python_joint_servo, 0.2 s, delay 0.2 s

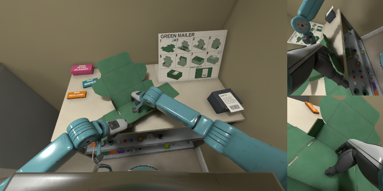R joints 39 7 -60 77 21 -54 33, 477 46 18, -8 12 -99, 89 46 -1, 47, tips 14 8 127, 15 95 127, 6 44 69. L joints 1 33 -38 131 19 -69 -6, 307 109 66, 11 9 -99, -58 81 2, 72, tips 16 13 123, 16 -105 124, 6 -44 74. Torso joints 378. Base. Head 0 54. Camera 117 0 624, 58 0 -81, 0 -100 0
right.servo_j([0.675, 0.128, -1.047, 1.336, 0.372, -0.945, 0.571])
right.gripper.move(0.047)
right.move_thumb(0.014, 0.008, 0.127)
right.move_index(0.015, 0.095, 0.127)
right.move_middle(0.006, 0.044, 0.069)
left.servo_j([0.020, 0.575, -0.662, 2.289, 0.340, -1.202, -0.107])
left.gripper.move(0.072)
left.move_thumb(0.016, 0.013, 0.123)
left.move_index(0.016, -0.105, 0.124)
left.move_middle(0.006, -0.044, 0.074)
torso.move(0.378)
base.move(0.000, 0.000, 0.000)
head.move(-0.001, 0.950)

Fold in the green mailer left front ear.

right.servo_j([0.645, 0.137, -1.054, 1.319, 0.344, -0.898, 0.578])
right.gripper.move(0.070)
right.move_thumb(0.016, -0.014, 0.122)
right.move_index(0.015, 0.100, 0.125)
right.move_middle(0.006, 0.044, 0.074)
left.servo_j([0.080, 0.606, -0.621, 2.244, 0.442, -1.189, -0.137])
left.move_thumb(0.015, 0.013, 0.123)
left.move_index(0.016, -0.106, 0.124)
left.move_middle(0.006, -0.044, 0.075)
